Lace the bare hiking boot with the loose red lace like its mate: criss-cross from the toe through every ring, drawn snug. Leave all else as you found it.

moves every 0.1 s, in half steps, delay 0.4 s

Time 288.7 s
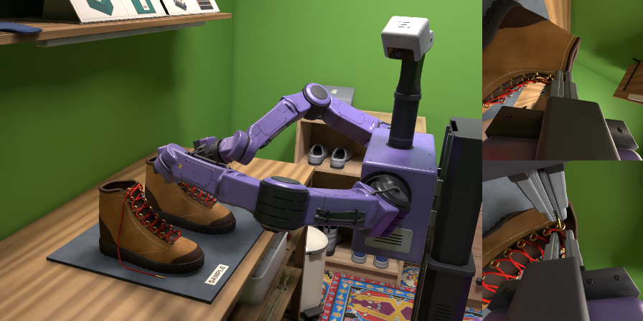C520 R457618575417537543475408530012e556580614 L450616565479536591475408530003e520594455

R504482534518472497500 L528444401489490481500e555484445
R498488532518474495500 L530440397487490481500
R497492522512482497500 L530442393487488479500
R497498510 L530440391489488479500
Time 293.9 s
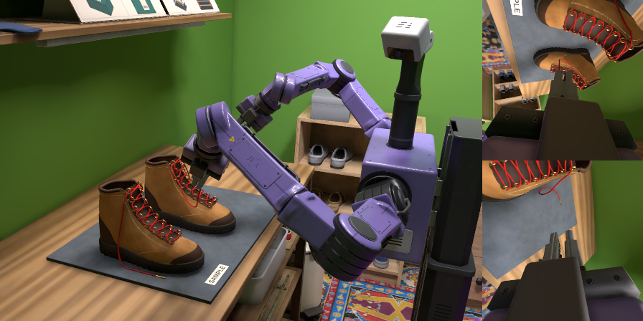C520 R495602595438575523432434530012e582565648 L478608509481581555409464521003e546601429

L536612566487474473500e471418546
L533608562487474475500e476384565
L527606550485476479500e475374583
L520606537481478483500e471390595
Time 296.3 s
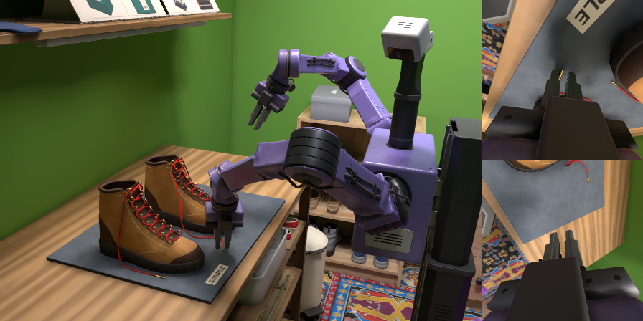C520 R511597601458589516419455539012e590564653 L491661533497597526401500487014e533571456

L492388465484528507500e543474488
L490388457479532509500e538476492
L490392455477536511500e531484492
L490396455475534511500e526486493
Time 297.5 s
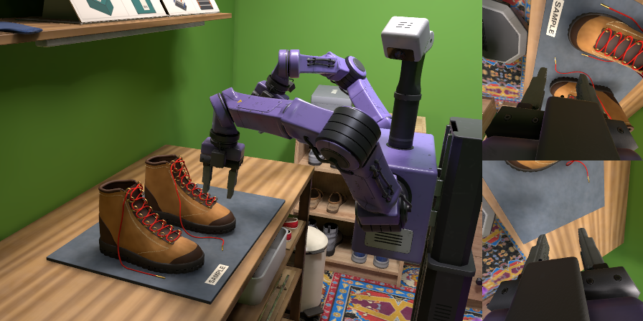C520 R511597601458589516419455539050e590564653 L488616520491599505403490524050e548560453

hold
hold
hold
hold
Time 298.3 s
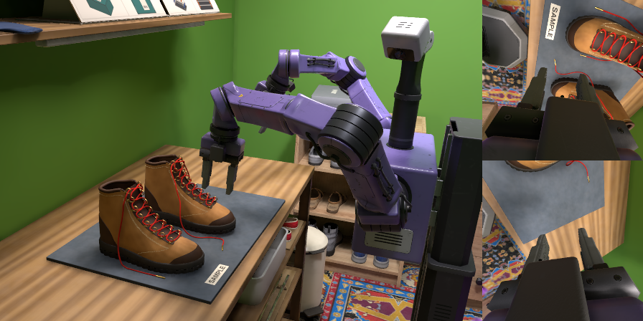C520 R511597601458589516419455539050e590564653 L488614519490599504404490527050e548559454

hold
hold
hold
hold
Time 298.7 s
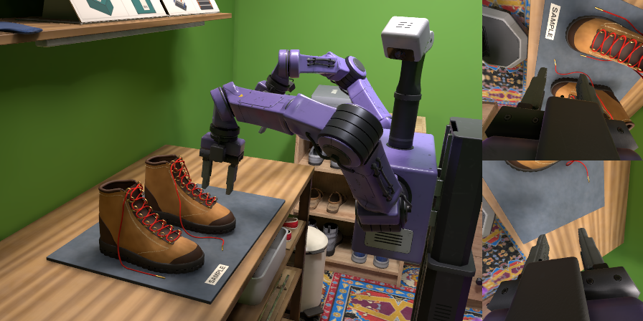C520 R511597601458589516419455539050e590564653 L488614519490599504404490527050e548559454

done
